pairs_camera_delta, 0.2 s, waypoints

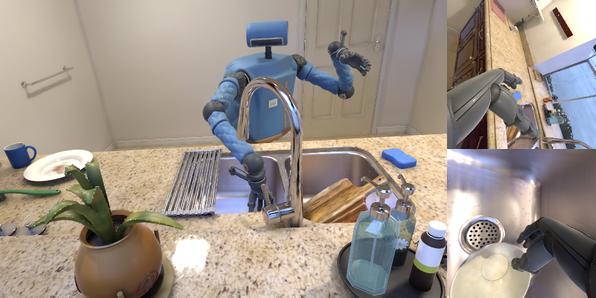R 120 255 1094, -19 98 -4, 63 15 76, 35, tips 17 21 124, 26 72 125, 6 72 125, -15 73 121. L 586 -388 1307, -40 46 -79, -88 -44 19, 96, tips 17 13 122, 29 -106 124, 6 -107 125, -18 -107 121. Camera 792, -8 -89 -44

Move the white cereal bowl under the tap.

R: position x=-1 y=+19 z=+5 rotation rx=-0.1 ry=+0.1 rz=+0.0 grip=-8 thumb thumb_x=+0 thumb_y=+4 thumb_z=+0 index index_x=-1 index_y=-6 index_z=+0 middle middle_x=+0 middle_y=-5 middle_z=+0 ring ring_x=+0 ring_y=-6 ring_z=+0 | L: position x=+0 y=+0 z=+0 rotation rx=-0.1 ry=+0.0 rz=+0.0
